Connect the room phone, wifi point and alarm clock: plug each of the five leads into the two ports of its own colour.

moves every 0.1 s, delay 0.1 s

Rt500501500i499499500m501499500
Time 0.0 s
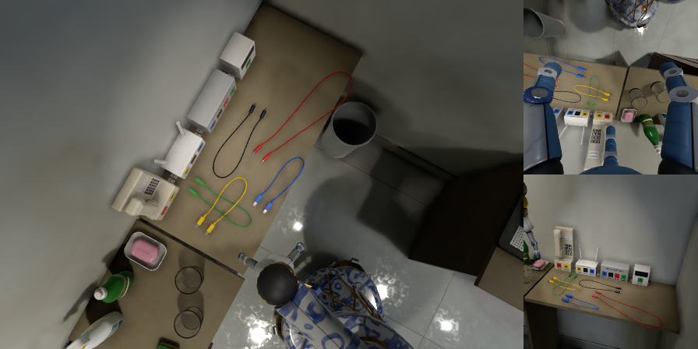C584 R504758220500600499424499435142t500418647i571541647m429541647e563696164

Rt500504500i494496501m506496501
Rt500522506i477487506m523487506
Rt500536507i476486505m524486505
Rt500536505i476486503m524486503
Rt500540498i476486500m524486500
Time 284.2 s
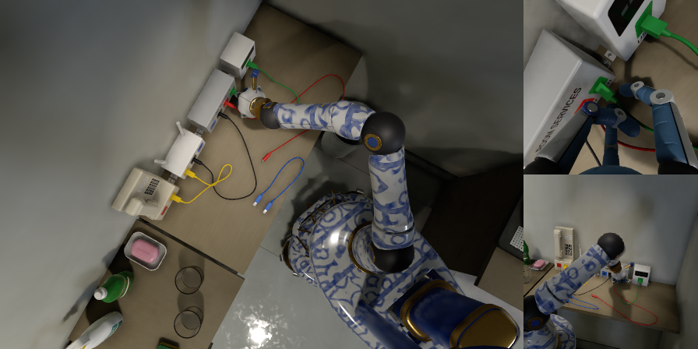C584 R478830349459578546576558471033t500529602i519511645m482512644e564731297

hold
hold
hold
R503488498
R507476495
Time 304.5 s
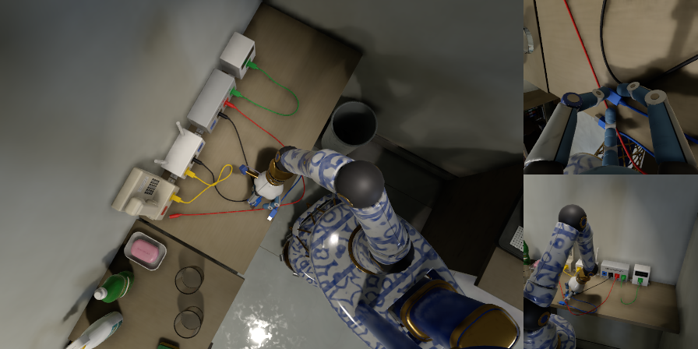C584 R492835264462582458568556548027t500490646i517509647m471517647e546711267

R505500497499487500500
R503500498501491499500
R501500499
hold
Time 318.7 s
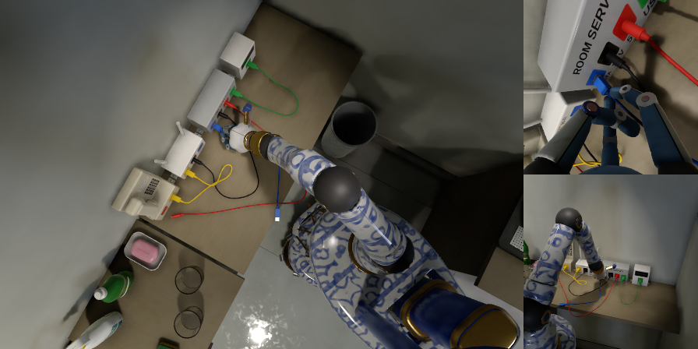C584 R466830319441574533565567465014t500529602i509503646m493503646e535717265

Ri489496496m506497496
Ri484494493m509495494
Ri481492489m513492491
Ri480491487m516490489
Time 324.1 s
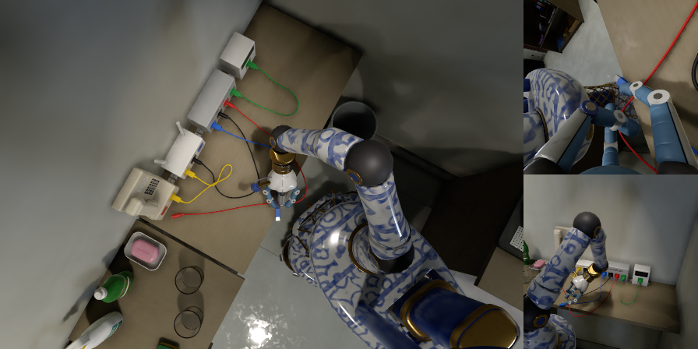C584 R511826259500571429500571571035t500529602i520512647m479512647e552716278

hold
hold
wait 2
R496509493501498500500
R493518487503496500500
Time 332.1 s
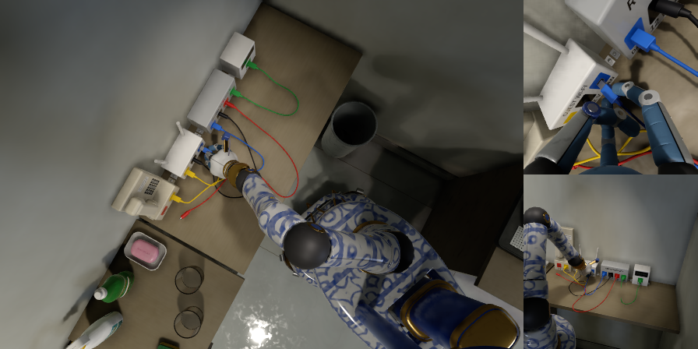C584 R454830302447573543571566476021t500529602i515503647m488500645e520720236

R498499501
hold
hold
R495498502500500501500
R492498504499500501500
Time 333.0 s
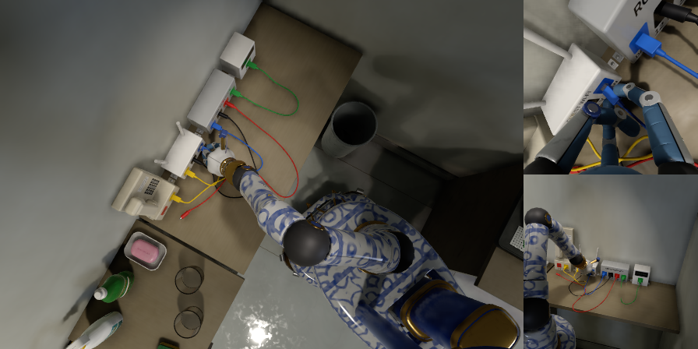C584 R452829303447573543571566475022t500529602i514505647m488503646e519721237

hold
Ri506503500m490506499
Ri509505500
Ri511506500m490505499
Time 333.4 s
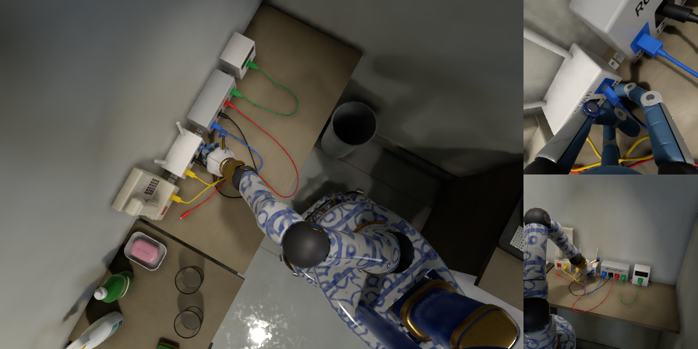C584 R452829303447573543571566475025t500529602i516507647m485506645e519721237

Ri506503500m488505499
Ri498499500m489503501
Ri495497501m491501504
Ri495497501m498495504
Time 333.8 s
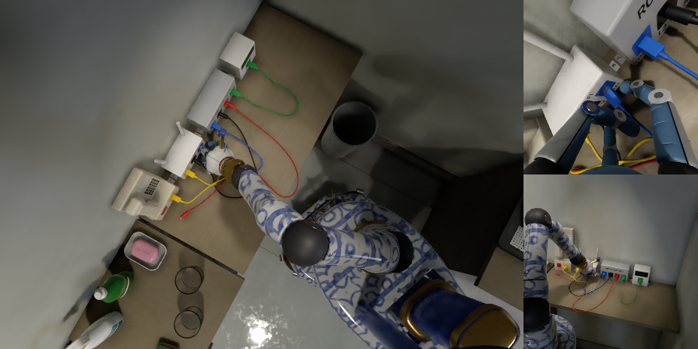C584 R451829304447573543571566475036t500529602i522510647m478511643e519721237

Ri496498500m506489502
Rm507489501
Rm509488499
Rm508493498
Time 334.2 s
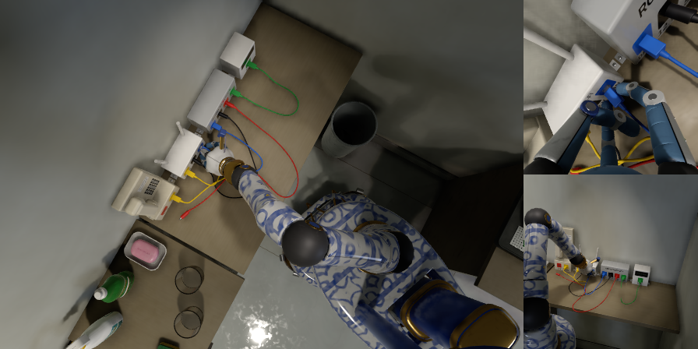C584 R451829303447573543571566475028t500529602i517508648m482502647e519721237

Rm505500497
R501500500m498506499
R506500498496501502500m493511500
R512500496492501504500m494513499
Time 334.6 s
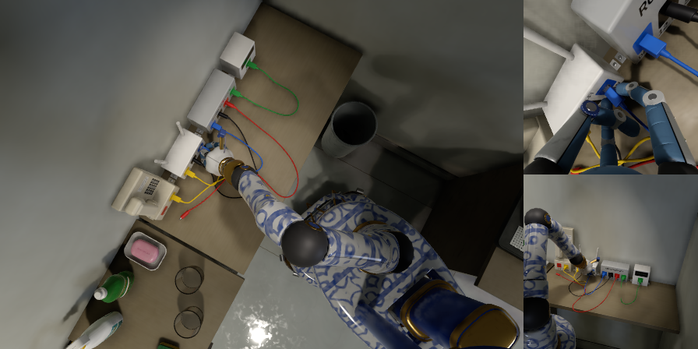C584 R451829303447573543571566475024t500529602i517508648m487500645e519721237

R514500496490500506500m495507500
R513500495490499505500m499501501
R508500497494500503500i500501499
R503499499498500501500m502499501
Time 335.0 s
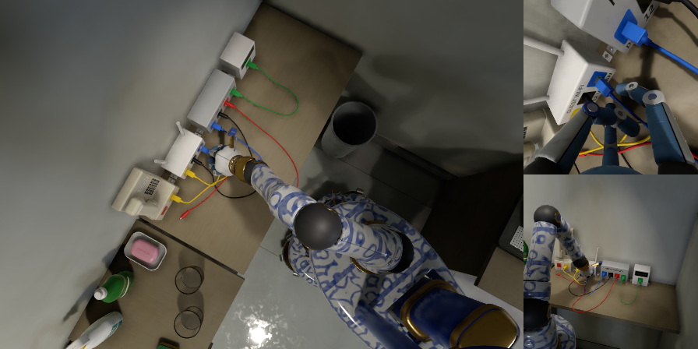C584 R457829301441574533565567465030t500529602i517508648m481510645e525717246

Ri500502499m502500501
hold
Ri491496500m509495501
Ri487493498m513493498
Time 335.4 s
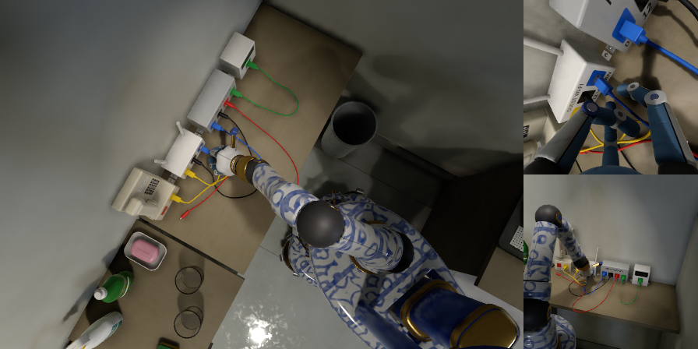C584 R457829301441574532565567465029t500529602i516509647m483510647e526716247

hold
Ri493496497
Ri491495495m510495495
Ri487494492m515493492
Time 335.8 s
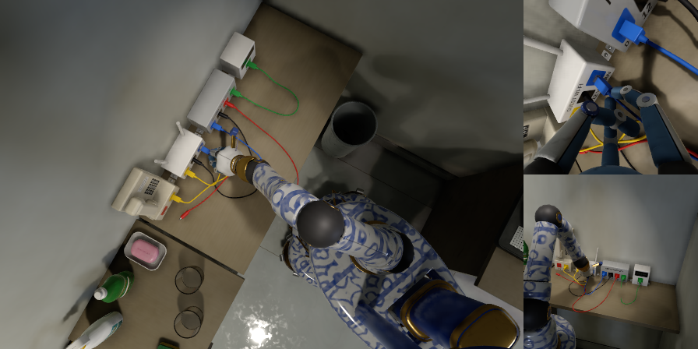C584 R457829301441574532565567465016t500529602i509504647m491504647e527716247

Ri483493489m519492489
Ri480493487m520493488
Ri478495487m521494487
Ri477497486m523495485
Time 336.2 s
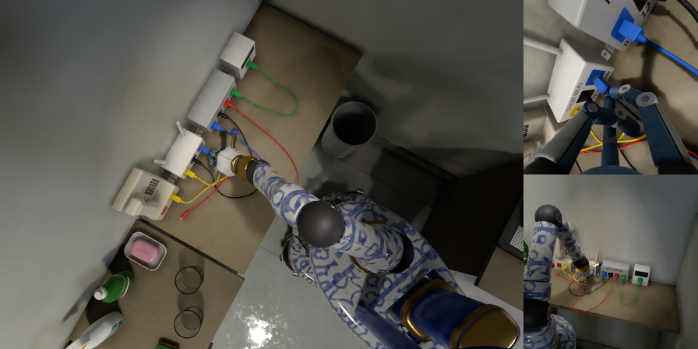C584 R457829301441574532565567465014t500529602i508502645m493502645e527716247

hold
R498500501
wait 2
R496501502
R493502504
R491501505i494500498m504500498
R490499505i490499497m507499497
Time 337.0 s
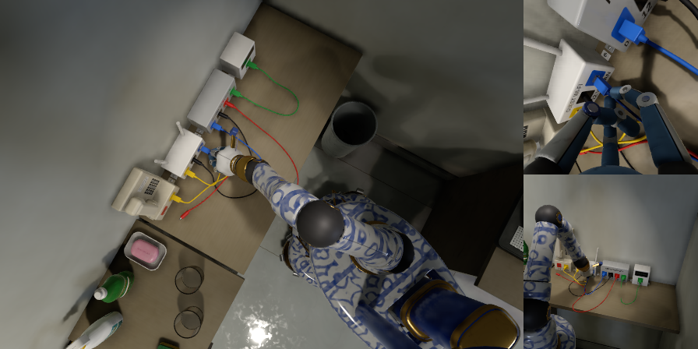C584 R457830301441574532565567465014t500529602i508503646m493503645e526717248

Ri486495494m510495494
Ri483492492m515490492
Ri483489490m516487489
Ri482487488m516486489
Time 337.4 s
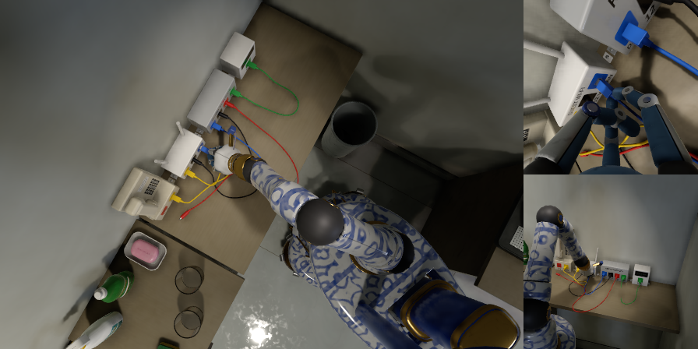C584 R456830302442575532566567465018t500529602i508507647m491507647e526717248

R493500503
R490499504
R487498505
R488498505i494496496m507496496
R488498505i491492494m513493494
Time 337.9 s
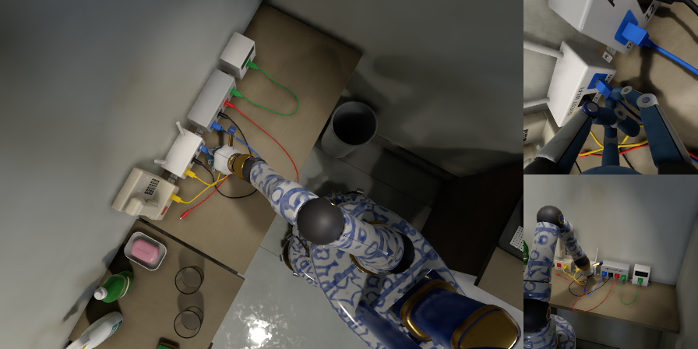C584 R455830302442575532566566464017t500529602i508506647m490506647e526717249

Ri488487490m517488490
R491500504i484481486
Rm516486489
hold
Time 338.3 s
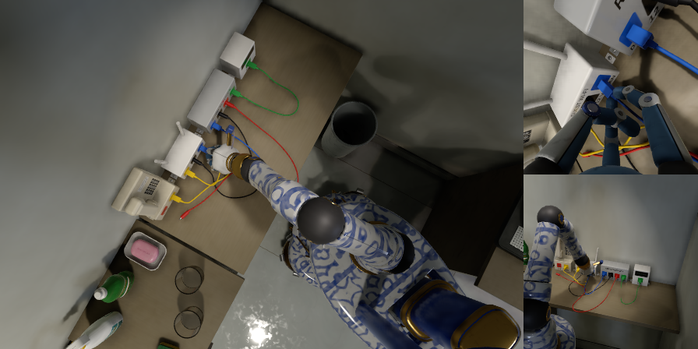C584 R454829302442575532566566464018t500529602i510506647m491506647e526717249

hold
R489499505
R487498506
R486498506
R487499506
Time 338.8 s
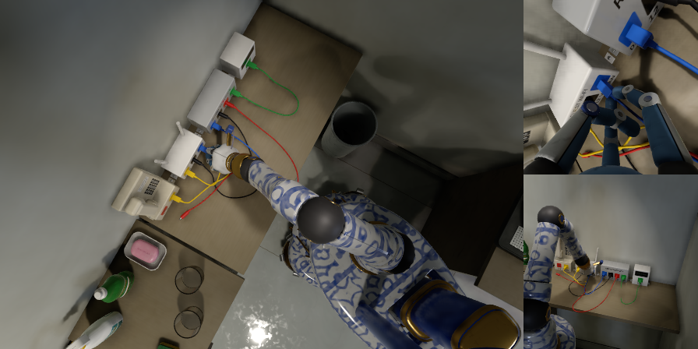C584 R454829302442575532566566464018t500529602i510506646m491506647e526717250

R488499506
hold
Ri498496497m500499498
Ri510506499m490505499
Ri511504499m489504499
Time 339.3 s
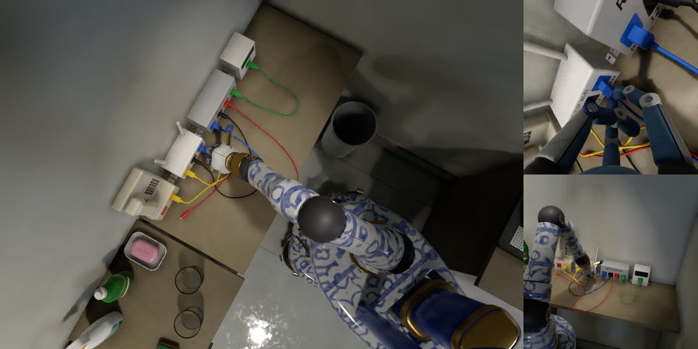C584 R454829302443575532566566464020t500529602i510508647m491509647e527717250

Ri513501499m487501499
Ri513498500m488501500
Ri502499501m498500501
Ri495499502m501499504
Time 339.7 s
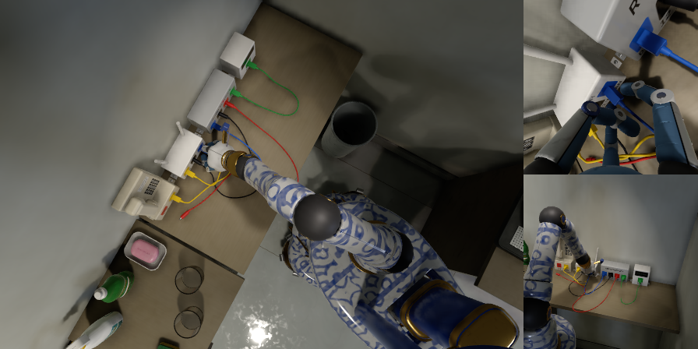C584 R451829304441574532565567465036t500529602i523512645m480512645e525718251

Ri492499501m509496502
Rm511496501
Rm506498500
Rm498500499
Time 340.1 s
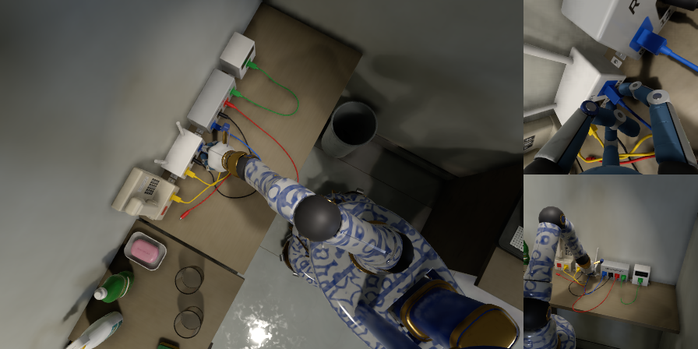C584 R451829304441574532565567465030t500529602i519511647m485510648e525718250

Rm493502498
Rm492503498
R500498500m496502499
R500489496500501500500m500500501
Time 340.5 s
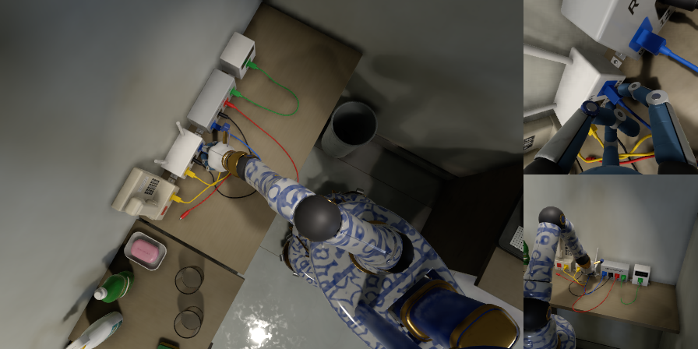C584 R451829304441574532565567465031t500529602i518510646m482510646e525718250

R499479490500502500500
R496479475500504500500
R494485460500507500500
R493492452500510500500
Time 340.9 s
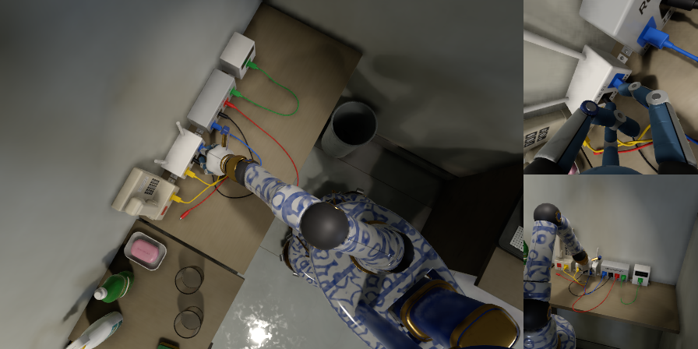C584 R450822299442574534564567463032t500529602i518510647m481511647e528714244

R493496450500510501500
R493502451501510501500
R493506452501510500500
R492514454501509500500
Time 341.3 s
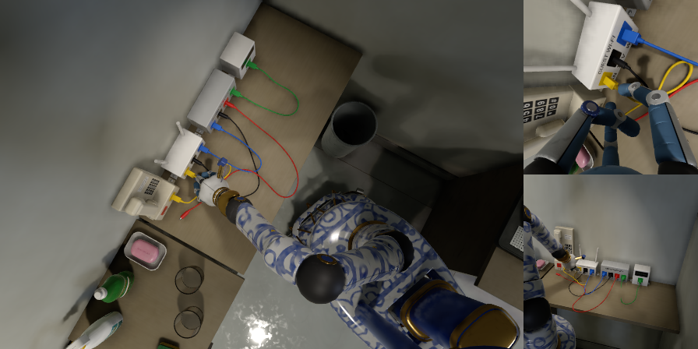C584 R448820280446574541558568455031t500529602i518510647m482510647e526716216

R494520459501508500500
R497514475
R499505492500502500500
hold
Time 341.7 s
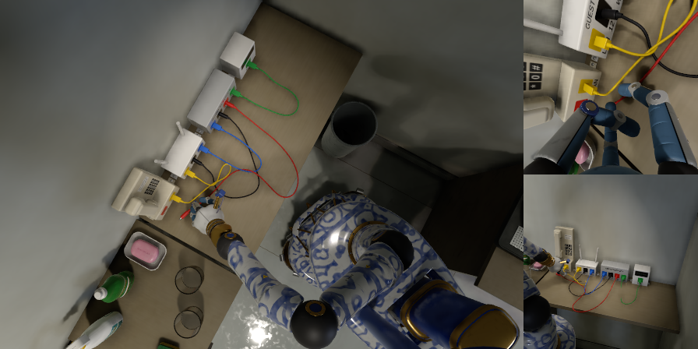C584 R446826262452573548552568449031t500529602i518510647m482510647e524726195

hold
R498508503500501500500
R496515507500502500500
R495518507500502500500
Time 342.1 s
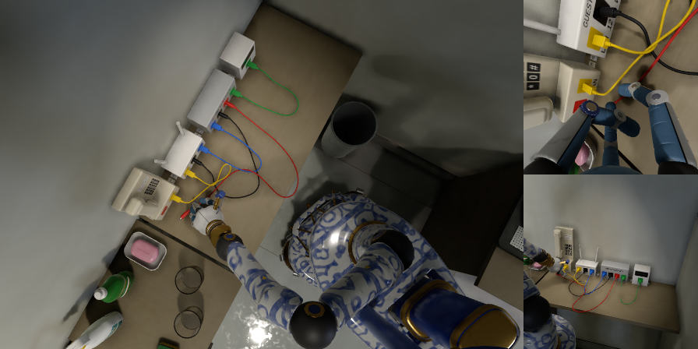C584 R445828262452573549551568448031t500529602i518511647m482510647e523727195

R496516505
R499513502
R502509498
R508505491500498500500
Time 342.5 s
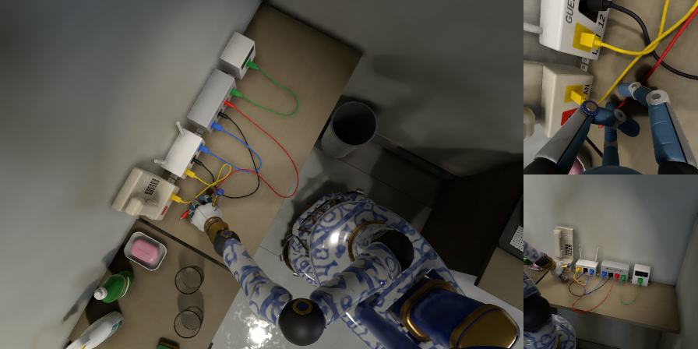C584 R444835264453573550550568447031t500529602i518511647m482510647e518733195

R512502484500497500500m500501500
R515501482500497500500i500502500
R515500482500497500500i500503501
R515500482500496500500i500504501
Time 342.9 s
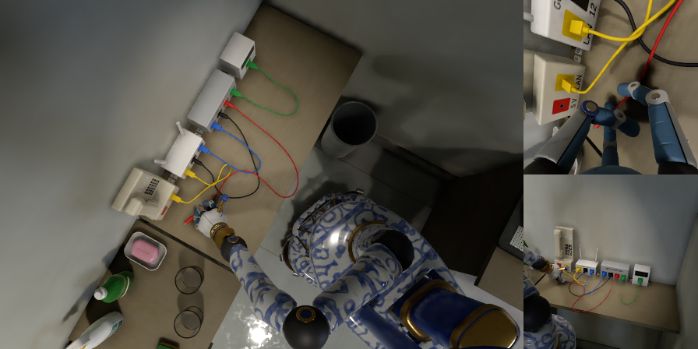C584 R448836258451573548552568449030t500529602i518509646m482508646e521732191

R514499482500496500500i500505501
R509492488500497499500i500506501
R504483494500496500500i501506501
R501480493501489501500i501500500e513477512
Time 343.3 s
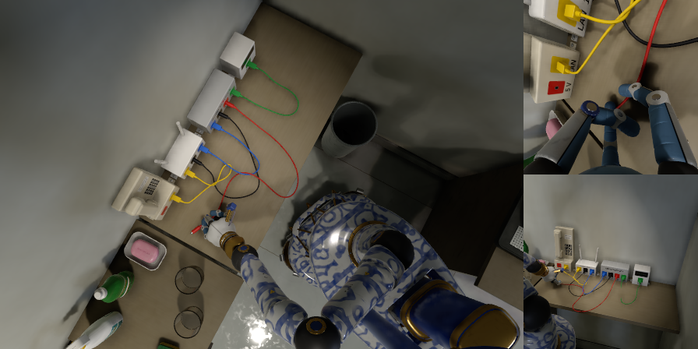C584 R453835252449573546554568451031t500529602i518513647m482510647e527729187

R501481488502480502500i500497500
R500482484502475504500i500496499
R500484483502474504500
R501490488501483503500
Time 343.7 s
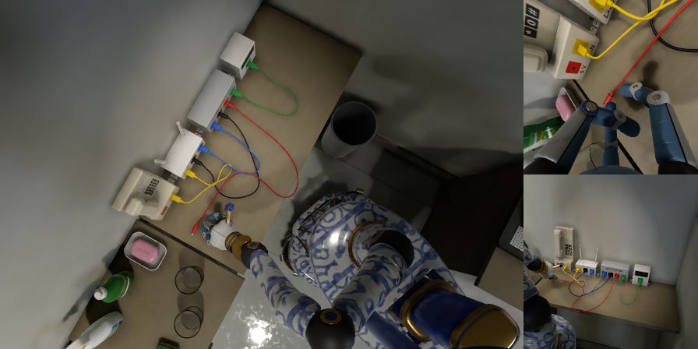C584 R453826246436570532563571469032t500529602i518512647m482510647e532719194

Ri500499500
hold
hold
hold
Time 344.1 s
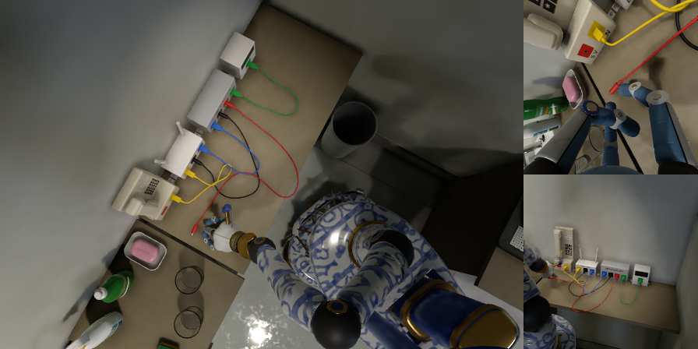C584 R453824243430568523565573479031t500529602i518511647m482510647e534716198

hold
R498501504500486499500
R497501507500472499500
R498500509500468499500
R498500507500467499500
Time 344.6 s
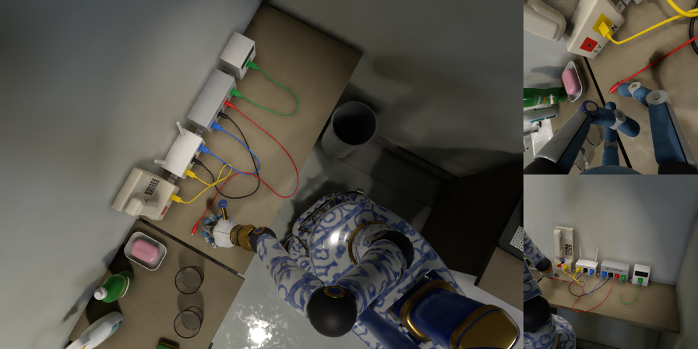C584 R452824244428569509568573492031t500529602i518511647m482510647e531714208

R498500507499466499500
R498501508499467499500
R498501508500467499500
R498501507500467499500e478520524
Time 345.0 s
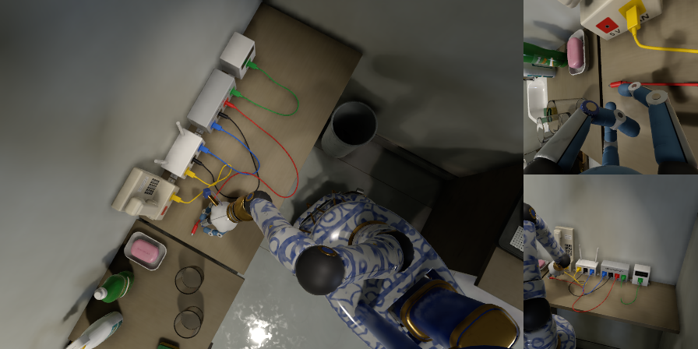C584 R451824246432569474564572525031t500529602i518511647m482510647e525715226

R498501508500467499500e477524521
R497501508500467499500
R496501507500467499500
R497501506500470499500
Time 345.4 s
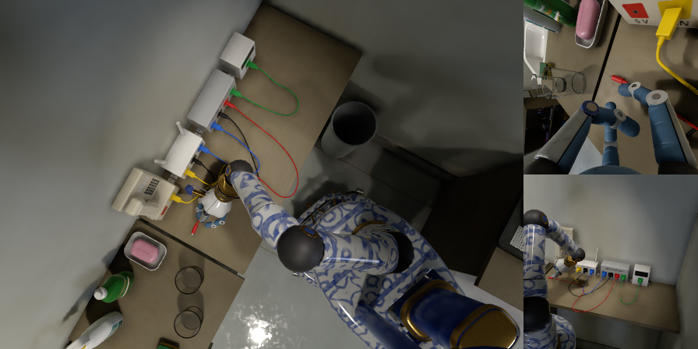C584 R450825248454570446545571554031t500529602i518511647m482510647e516725236

R499501504500482500500
R500500502500494500500
hold
hold
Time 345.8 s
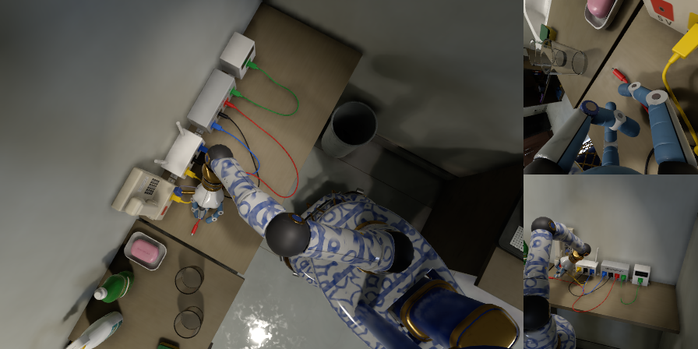C584 R450825250472571435529571565031t500529602i518511647m482510647e511732241

R488508488503499499500
R479516478506498498500
R480520478506499498500
R488520487504500499500
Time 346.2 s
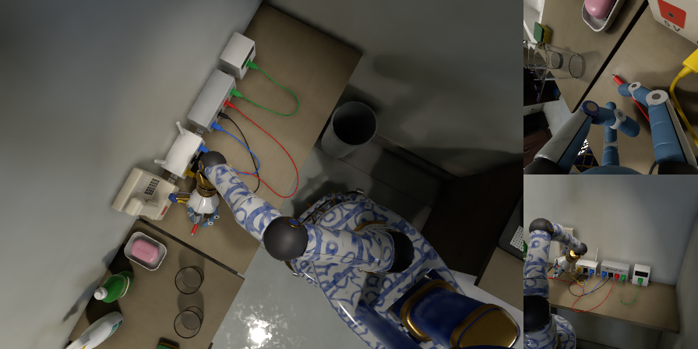C584 R445829245474574438529567568031t500529602i518511647m482510647e509735238

R494517495
R498514498501500500500e495509496
R500508500
hold
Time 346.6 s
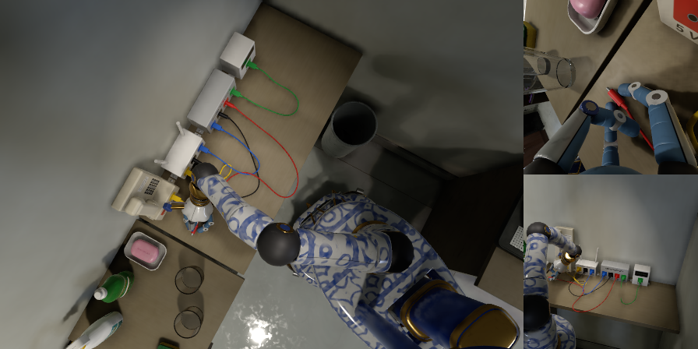C584 R442836241476576440529564571030t500529602i518509646m482509646e506739235

Ri500504501m499504501
R500502499i501506502m498507502
Ri490499501m509500501
Ri484495496m516494496
hold
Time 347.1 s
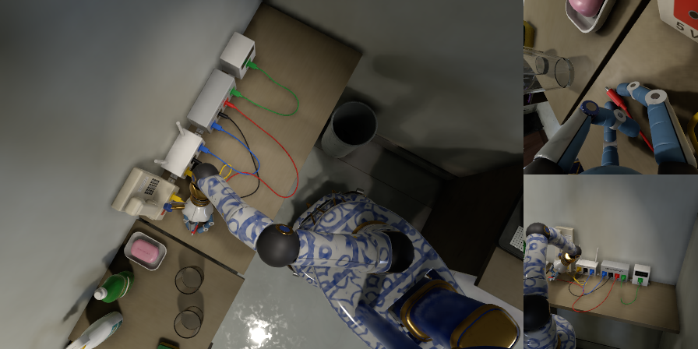C584 R442836242475577441529564571028t500529602i517508647m483508646e506740235

Ri492500498m508499498
Ri492502498m508502498
Ri493503498
Ri493502498m507502498
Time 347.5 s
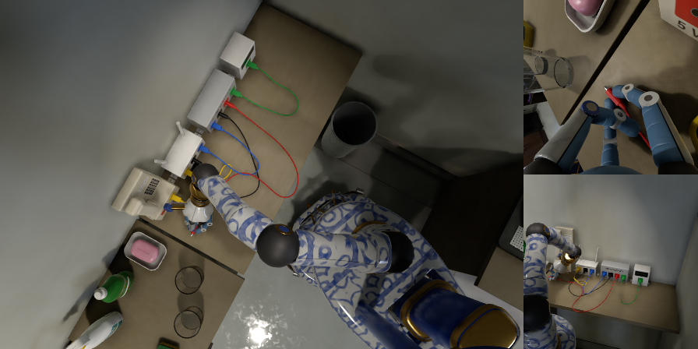C584 R442837241475577441529564571020t500529602i512505646m488505646e506740235

hold
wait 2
Ri484493491m516493491
Ri483492490m517492490
Ri483493490m517493490
